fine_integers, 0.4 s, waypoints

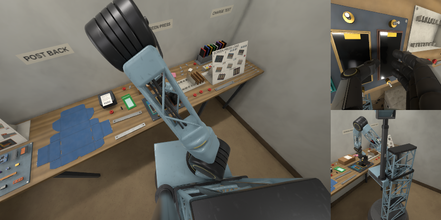R 603 67 54, 15 -40 -91, 32 -85 42, 32, tips 0 -29 176, 30 26 178, 0 26 178, -30 26 178. Base. Camera 8 194 805, 52 -7 -85, -14 -99 0
60312,6740,5356,26651,4819,1143,3175,0,-2871,17586,3034,2626,17813,0,2634,17826,-3034,2623,17795,0,0,0

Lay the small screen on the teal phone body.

60424,6655,9478,26657,4821,1142,3141,0,-2818,17579,3034,2597,17807,0,2541,17823,-3034,2637,17789,-2,0,-2
